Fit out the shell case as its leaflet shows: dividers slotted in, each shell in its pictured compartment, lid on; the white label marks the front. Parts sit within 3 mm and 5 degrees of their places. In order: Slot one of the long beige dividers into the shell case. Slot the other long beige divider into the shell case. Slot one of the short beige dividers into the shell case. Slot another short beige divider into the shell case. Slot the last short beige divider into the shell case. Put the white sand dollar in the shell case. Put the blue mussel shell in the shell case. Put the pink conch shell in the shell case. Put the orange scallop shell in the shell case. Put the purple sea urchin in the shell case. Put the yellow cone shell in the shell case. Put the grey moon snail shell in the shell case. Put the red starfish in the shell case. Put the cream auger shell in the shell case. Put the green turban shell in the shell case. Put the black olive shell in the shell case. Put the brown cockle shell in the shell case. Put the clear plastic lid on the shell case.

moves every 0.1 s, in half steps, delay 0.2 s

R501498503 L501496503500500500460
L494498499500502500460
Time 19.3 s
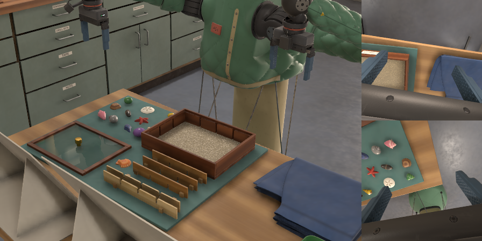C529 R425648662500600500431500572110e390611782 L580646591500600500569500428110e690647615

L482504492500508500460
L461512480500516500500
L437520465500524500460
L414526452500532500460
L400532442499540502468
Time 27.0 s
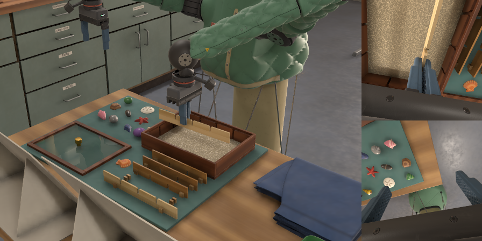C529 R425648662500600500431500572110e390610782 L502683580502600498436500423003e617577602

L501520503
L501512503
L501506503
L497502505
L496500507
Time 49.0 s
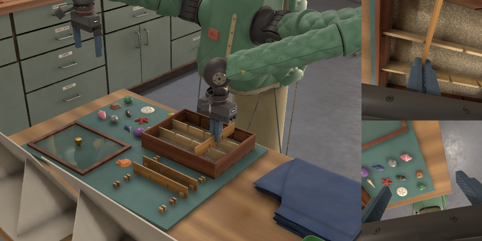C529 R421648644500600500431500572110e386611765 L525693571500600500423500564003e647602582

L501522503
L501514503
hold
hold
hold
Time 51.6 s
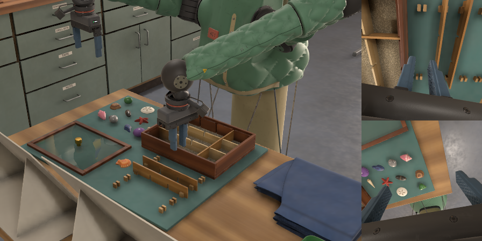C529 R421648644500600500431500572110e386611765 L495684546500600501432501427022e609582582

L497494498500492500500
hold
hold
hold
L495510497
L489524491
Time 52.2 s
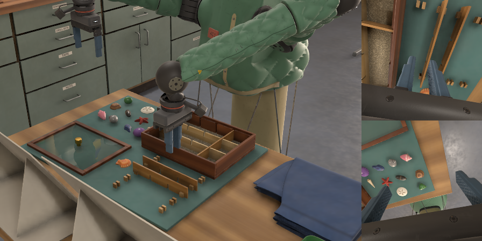C529 R421648644500600500431500572110e386610765 L494684545500600501436501423022e607582582

L485538485
L485546482497500501500
L490550490
L497546498
L501536503
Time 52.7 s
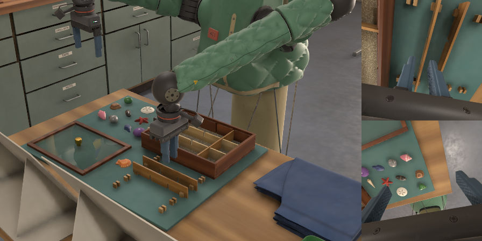C529 R421648644500600500431500572110e386611765 L490695541500600500436500423022e601586579

L501524503
L501512503
L501504503
hold
hold
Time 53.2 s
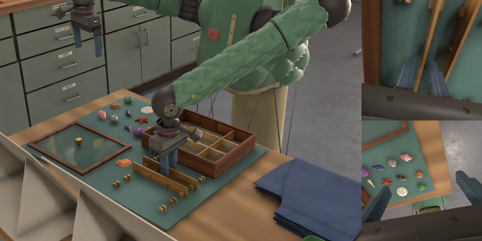C529 R421648644500600500431500572110e386610765 L490701541500600500436500423022e599589578

L499496502500500500478
hold
hold
L501496503
hold
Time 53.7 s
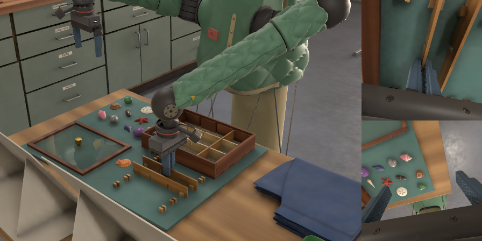C529 R421648644500600500431500572110e386610765 L490702541500600500436500423003e599589578

hold
L501484503
L501468503
L503440504500502500500
L503420506500504500500
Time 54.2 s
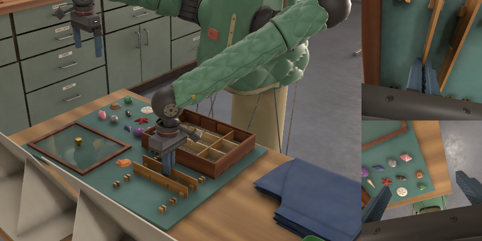C529 R421648644500600500431500572110e386610765 L490699541500600500436500423003e600588578

L507418516500514500500
L514434528500526500500
L520458541498542499500
L527480550497554501500
L532494557497562501500
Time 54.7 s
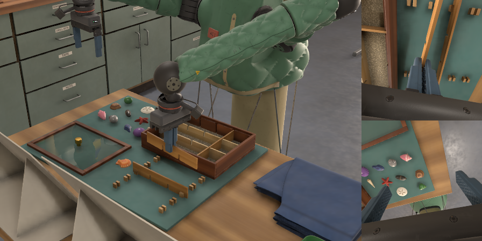C529 R421648645500600500431500572110e386610765 L493682546499600499423499437003e609583581

L534496562500566500500
L532496561498566499500
L532496561498568499500
L534498562498568499500
L533496564498566499500
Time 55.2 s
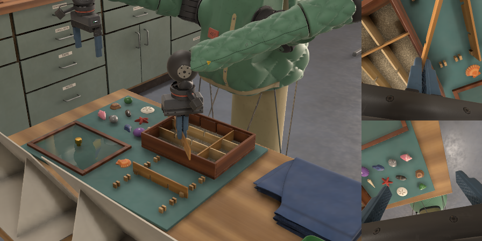C529 R421648644500600500431500572110e386611765 L502682563498600498400498497003e622587581

L534496562497566501500
L532496561498566499500
L529498555498558499500
L525498546498550499500
L516496532498536499500
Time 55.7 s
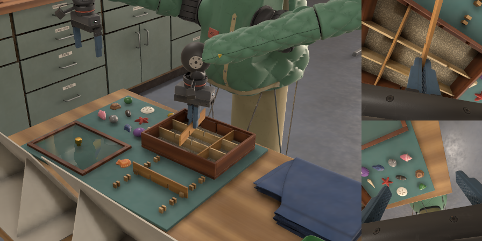C529 R421648644500600500431500572110e386611765 L511682578497600497415499552003e633591582

L511496522498522499500
hold
L502498505500502500500
hold
L501496503
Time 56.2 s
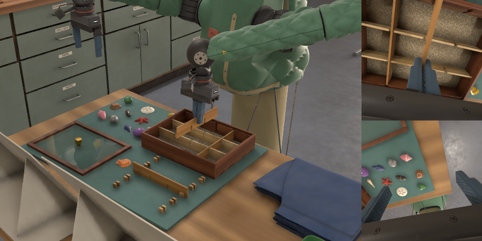C529 R421648644500600500431500572110e386611765 L512682582497600496423500564003e636593582

L501498503
L501506503
L501516503
L502520501
L502520501
L501514503
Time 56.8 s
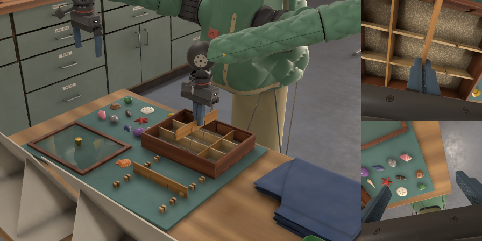C529 R421648644500600500431500572110e386611765 L513685581497600496423500564003e636594581

L500508504
L502502505
L505498507
L503498506501500498500
L503500504504500497500
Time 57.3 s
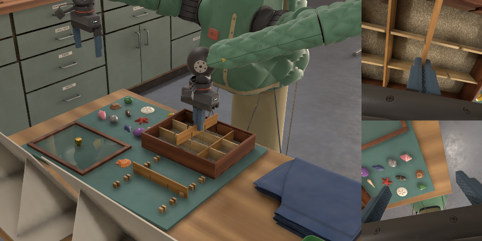C529 R421648644500600500431500572110e386611765 L513688582497600496423500564003e636594581

L499502502505500496500
L499504502
L497506501501500498500
L500510500
L500516500501500498500
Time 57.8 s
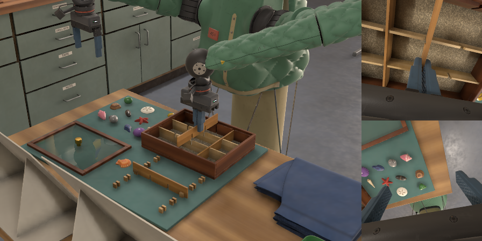C529 R421648644500600500431500572110e386611765 L513690582499600499423500564003e634594580

L501524503
L499530502
L499528502
L499520502
L501512503
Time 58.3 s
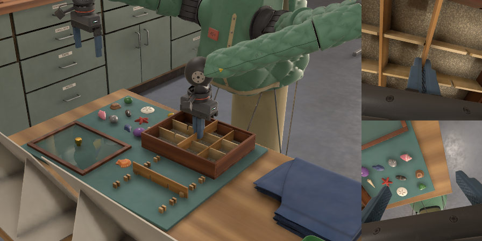C529 R421648644500600500431500572110e386611765 L513697582500600500423500564003e631596579

L501506503
hold
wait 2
L499496502499500502513
hold
hold
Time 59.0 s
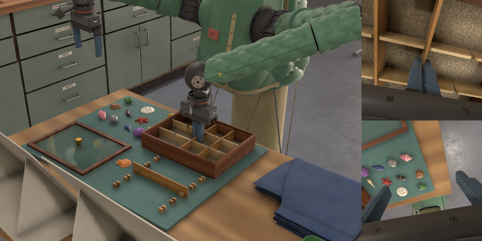C529 R421648644500600500431500572110e386611765 L513699582500600500423500564003e631596579

L501496503500500500500
L501490503
L501480503
L499462497500496500500
L494440490500488500500
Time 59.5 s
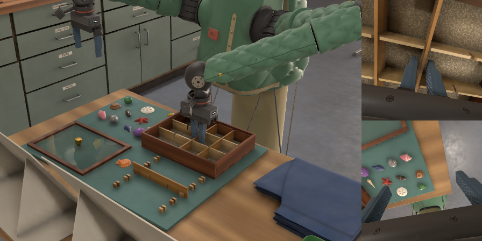C529 R421648644500600500431500572110e386611765 L513698582500600500423500564016e631596579

L483434477500472500500
L473442458500454500500
L464462441500438500506e451480498
L455480425498424499500e435482493
L452494418498416499500e422482493
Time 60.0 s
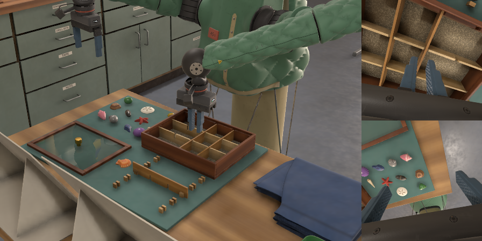C529 R421648645500600500431500572110e386611765 L509685575500600500409499542016e628590581

L450496413500410500500
L450496417499412502500
L449496414497410501500
L454496422498418499500
L460496432500430500500
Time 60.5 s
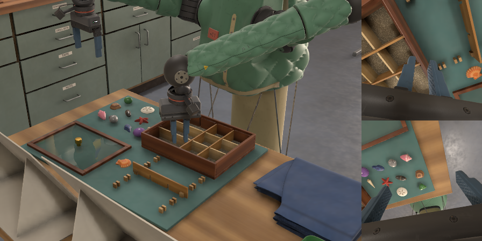C529 R421648644500600500431500572110e386611765 L494684550500600500409500458022e610585580

L469496448499446502500
L480496466497464501500
L491494483497480501500
L497494496
hold
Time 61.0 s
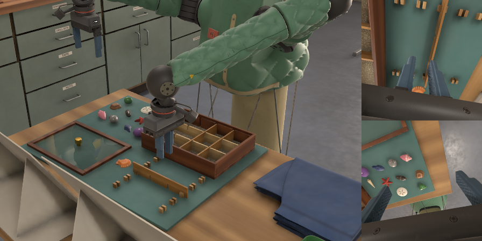C529 R421648644500600500431500572110e386611765 L487684537500600500435500424022e599584580

L500496504500500500500
hold
L497504501
L495514497
L493530492
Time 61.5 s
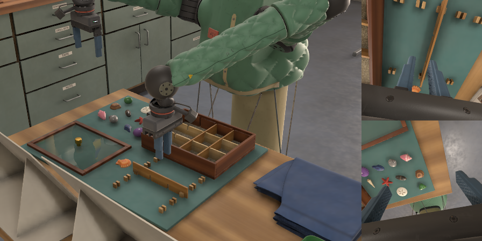C529 R421648644500600500431500572110e386611765 L487684537500600500436500423022e599584580

L489544487
L487550486
L490548490
L496540495
L499530502
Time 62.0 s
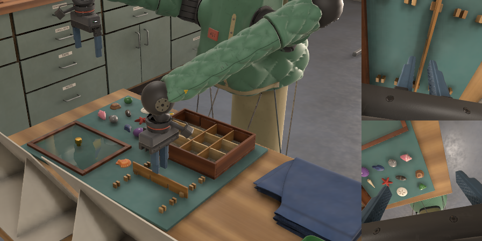C529 R421648644500600500431500572110e386611765 L484697533500600500436500423022e593590577

L501516503e471514495
L501510503e472512496
hold
hold
L501496503500500500478
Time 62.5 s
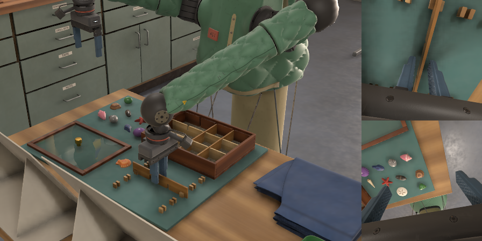C529 R421648644500600500431500572110e386611765 L484702533500600500436500423022e591591577

hold
hold
hold
hold
hold
L501482503
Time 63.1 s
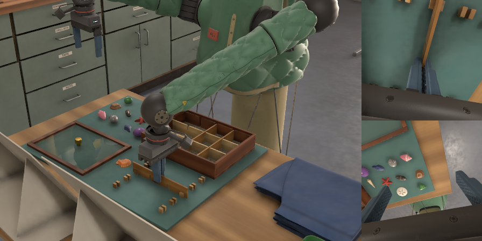C529 R421648644500600500431500572110e386611765 L484702533500600500436500423003e591591577

L501464503
L501436503
L502418505498502499500
L503420515498510499500
L507436529500522500500
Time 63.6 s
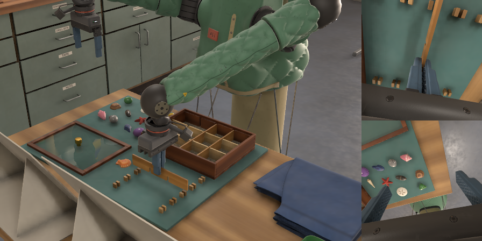C529 R421648644500600500431500572110e386611765 L484688534500600500435500424003e594587579

L514462549500536500500
L519480568500550500500
L521494585498562499500
L524496589497566501500
L526496593497568501500
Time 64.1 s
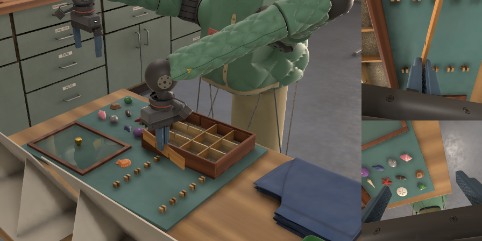C529 R421648644500600500431500572110e386611765 L488682547500600499412499452003e604584580

L524496592500568500500
L525496594498570499500
L525498594498570499500
L525496594498570499500
L524496589498566499500
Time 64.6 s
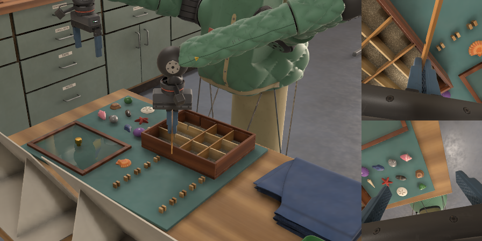C529 R421648644500600500431500572110e386611765 L494682571498600497401499513003e615585581

L522496583498562499500
L519496573498554499500
L513498551500538500500
L508498534500524500500
hold
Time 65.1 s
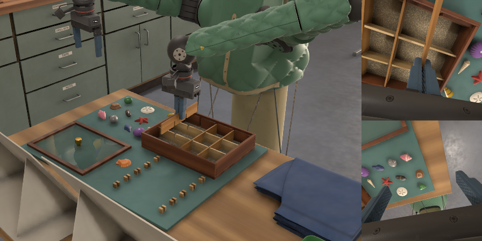C529 R421648644500600500431500572110e386611765 L499682590497600496420500560003e621586581

hold
L501496503
hold
L501498503
L501508503
L501518503
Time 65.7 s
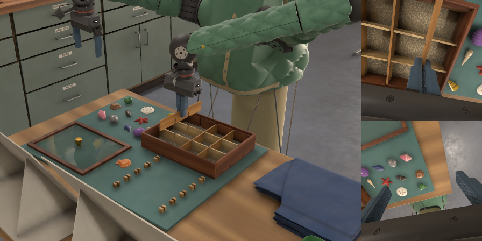C529 R421648644500600500431500572110e386611765 L500682592497600497423500564003e621586581

L501522503
L501520503
L501514503
L501508503
L502502505
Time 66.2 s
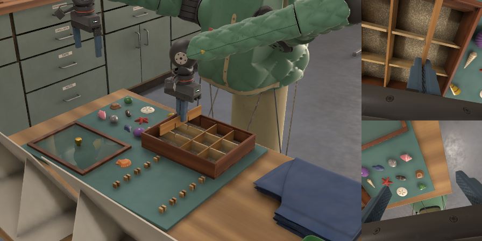C529 R421648644500600500431500572110e386611765 L500687592497600497423500563003e620588580

L504500509
L503500506501502498500
L503500504502502497500
L501502503505500496500
L501504503
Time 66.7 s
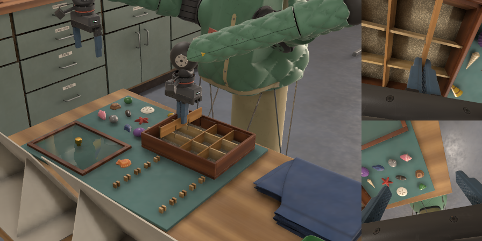C529 R421648644500600500431500572110e386611765 L500689593498600497423500564003e619588580

L499506502502500497500
L500510500501500498500
L500518500
L502526501
L499528502500500500500
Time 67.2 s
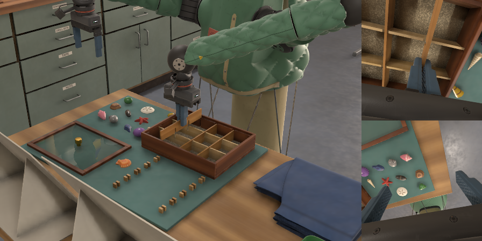C529 R421648644500600500431500572110e386611765 L500692592500600500423500564003e617589579

L499526502
L501520503
L501512503
L501504503
hold
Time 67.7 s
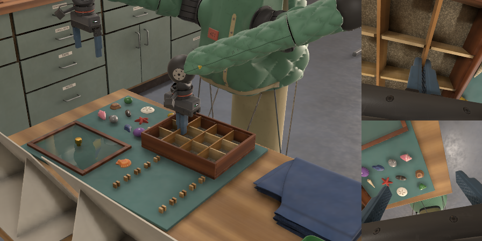C529 R421648644500600500431500572110e386611765 L500699592500600500423500564003e615591578

hold
hold
L499498502500500500513
hold
hold
L501496503
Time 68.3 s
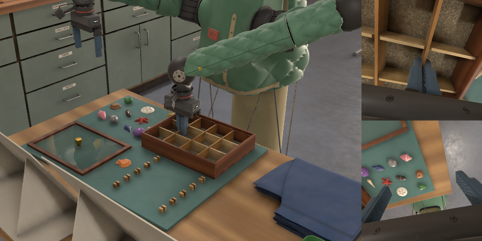C529 R421648644500600500431500572110e386611765 L500699592500600500423500564016e615592578

R505500503500500500460 L501492503
R511506504500500500460 L501486503
R526518503500502500460 L501474503
R542532503500502500467 L501460503
R563546503500502500500 L505446498
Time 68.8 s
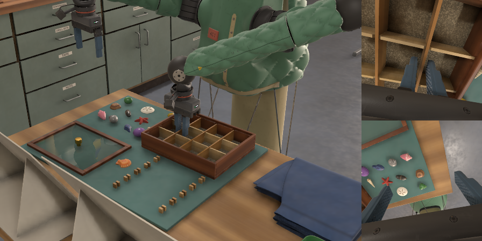C529 R424650644500600500431500573074e386611764 L500697592500600500423500564016e616591578

R580560504500502500500 L516436493
R590570502500504500500e502526460 L530428480500496500500
R597576504498504499500e505526455 L552426465500494500500
R599576503498504499500e506530448 L572426449500492500500
R597572504500504500500e508530445 L587428439499492497500
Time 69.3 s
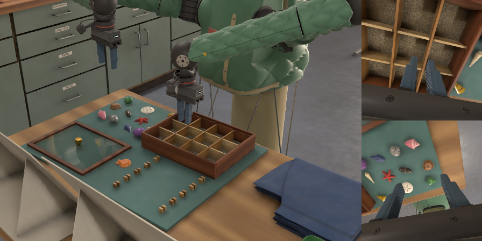C529 R445667644500600500433500575062e387616756 L506681587499600500421500562016e628589582

R588566503500504500500e511528444 L595424432499490497500
R569554504e510526453 L596426430499490497500
R551538503499502497500 L596428430498490499500
R535524503 L598432431498490499500
R517512503 L599442429501490498500e568558513
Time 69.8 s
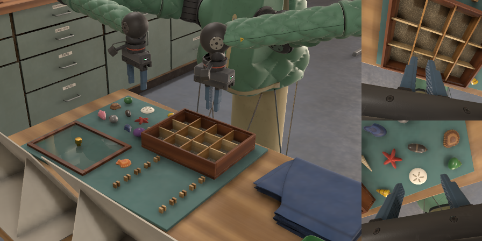C529 R465683645500600500436500577062e389621745 L530662570500600500417500555016e656599588

R505502503 L599454429501490498500
L597472428499490497500
L600484428498490499500
L599492429498490499500
L596496430499490497500
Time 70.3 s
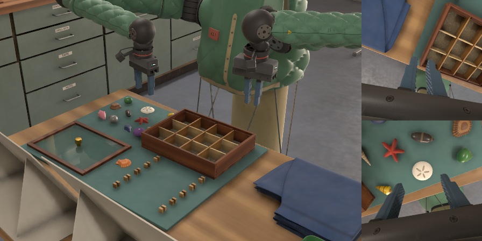C529 R468685645500600500436500577062e389622743 L557652550499600501412499547016e675618592

L589496435499492497500
L579498445499492497500
L560498458
L541496472498496499500
L521496487
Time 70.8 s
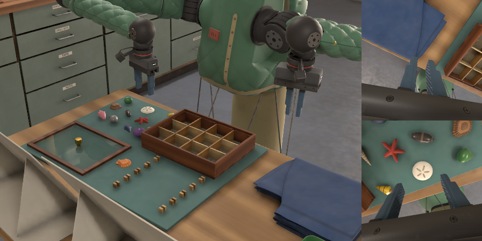C529 R468685645500600500436500577062e389622744 L577652535499600501409499541016e683635595

L509496496
hold
L501496503
R501498503
hold
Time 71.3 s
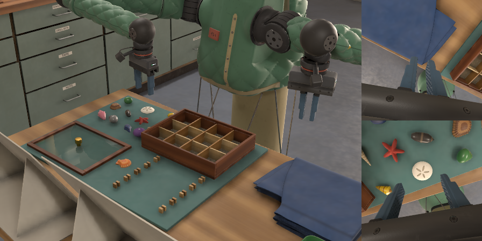C529 R468685645500600500436500577062e389622743 L581653532500600500409500540016e683637595

hold
R500496504
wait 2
R501496503
hold
R501500503
R501512503
R503528504499502502500
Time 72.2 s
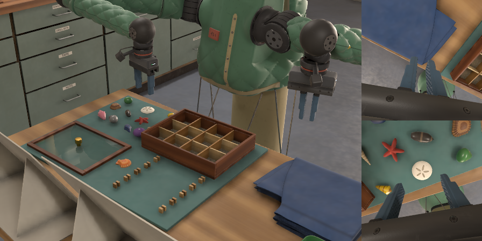C529 R468685645500600500436500577062e389622744 L581653532500600500409500540016e683637595

R504544505
R508556507
R507560508
R505554507
R504542505e504520484
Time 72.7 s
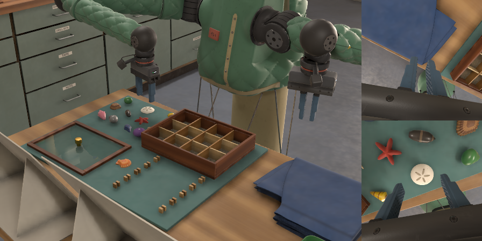C529 R469696645500600500436500577062e388629742 L581653532500600500409500540016e683637595

R503532504e502518488
R501518503
R501508503
hold
R501500503500500500482
